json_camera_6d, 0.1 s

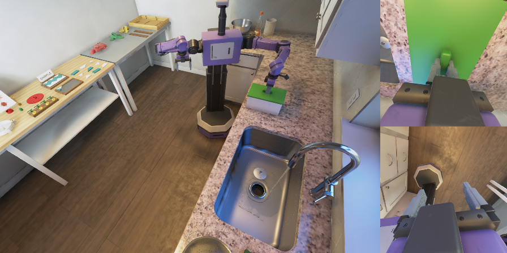R -49 -473 1427, 7 64 77, -100 7 3, 94. L 585 -266 1320, 7 65 76, 45 -70 55, 19. Base. Camera 1945, -7 -64 -76
{"right": {"position": [-0.049, -0.473, 1.427], "rotation": [0.035, 0.765, -0.642, -0.997, 0.074, 0.033], "gripper": 0.094}, "left": {"position": [0.585, -0.266, 1.320], "rotation": [-0.889, -0.305, 0.342, 0.453, -0.699, 0.553], "gripper": 0.019}, "base": [0.000, 0.000, 0.000]}

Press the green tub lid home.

{"right": {"position": [-0.049, -0.474, 1.428], "rotation": [0.035, 0.765, -0.643, -0.997, 0.074, 0.034], "gripper": 0.094}, "left": {"position": [0.584, -0.270, 1.318], "rotation": [-0.889, -0.305, 0.342, 0.453, -0.699, 0.554], "gripper": 0.000}, "base": [0.000, 0.000, 0.000]}
